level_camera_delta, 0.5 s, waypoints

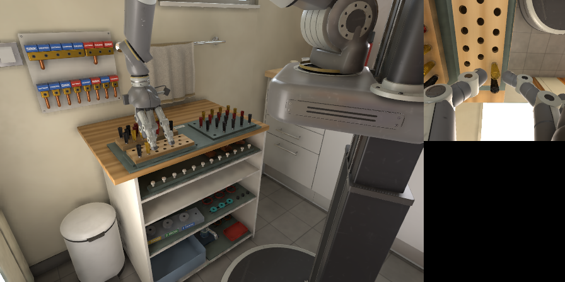R -222 379 797, 3 100 -4, 61 -5 -79, 22, tips 0 -23 176, 30 115 165, 0 22 178, -30 115 165. Base. Camera 485, 0 45 89, 100 -1 0

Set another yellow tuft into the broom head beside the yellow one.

R594489671499483500502t500498500i500510492m500501500r500510492 B500500500
